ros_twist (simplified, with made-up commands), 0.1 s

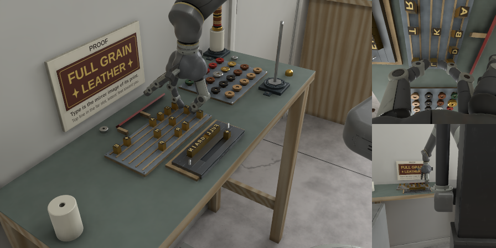R 575 288 42, 6 1 -100, 96 28 6, 20, tips 0 -23 176, 30 124 157, 0 20 178, -30 124 157. Base. Camera -170 885 631, 64 -51 -57, -64 -77 -3

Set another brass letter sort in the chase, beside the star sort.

twist: {linear: {x: -0.001, y: 0.001, z: -0.014}, angular: {x: 0.00, y: 0.00, z: 0.00}}
gripper: {position: 0.020}
thumb: {thumb_x: 0.000, thumb_y: 0.000, thumb_z: 0.000}
index: {index_x: 0.000, index_y: 0.000, index_z: 0.000}
middle: {middle_x: 0.000, middle_y: 0.000, middle_z: 0.000}
ring: {ring_x: 0.000, ring_y: 0.000, ring_z: 0.000}
cmd_vel: {linear: {x: 0.000, y: 0.000}, angular: {z: 0.00}}
